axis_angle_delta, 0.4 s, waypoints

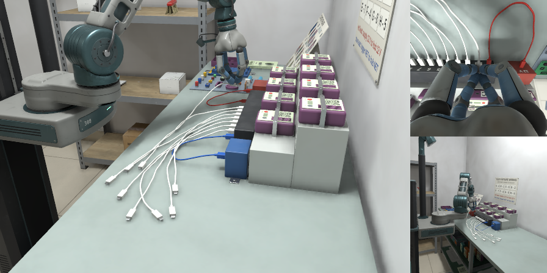R 513 350 930, 19 0 -98, 65 75 13, 9, tips 0 -17 157, 16 0 158, 0 11 158, -8 0 158. Base. Camera 743 -795 1276, -26 86 -44, 96 28 -1

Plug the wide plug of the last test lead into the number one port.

position: 4.5 -0.4 -2.0; rotation: 0.17 0.96 -0.22 3.4; gripper: 0.0; thumb: 0.0 0.9 -0.4; index: -1.4 0.0 -0.7; middle: 0.0 -1.3 -0.8; ring: 1.3 0.0 -0.8
base: 0.0 0.0 0.0
